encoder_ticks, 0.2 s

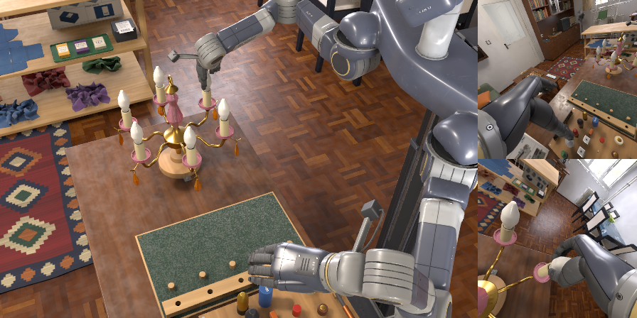R joints 73 92 -94 93 57 -105 119, 423 -507 239, 1 -5 -100, -21 -98 5, 23, tips 17 29 124, 24 63 124, 7 70 125, -10 43 56, -22 42 51. L joints 50 72 -19 79 85 -111 -6, 488 307 432, -7 -41 -91, -85 50 -16, 96, tips 15 12 123, 21 -106 124, 4 -106 125, -13 -107 122, -28 -104 102. Torso joints 641. Base. Camera 733 752 1217, -22 -66 -72, -95 32 0
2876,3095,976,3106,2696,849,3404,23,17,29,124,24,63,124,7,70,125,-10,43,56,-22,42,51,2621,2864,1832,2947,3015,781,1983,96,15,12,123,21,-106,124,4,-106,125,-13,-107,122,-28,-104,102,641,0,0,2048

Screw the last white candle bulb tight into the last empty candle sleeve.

2867,3110,969,3092,2729,829,3439,8,17,45,120,22,56,123,6,54,120,-10,43,55,-21,41,52,2623,2867,1834,2947,3018,778,1986,96,15,12,123,21,-106,124,4,-106,125,-13,-107,122,-28,-104,102,638,0,0,2048
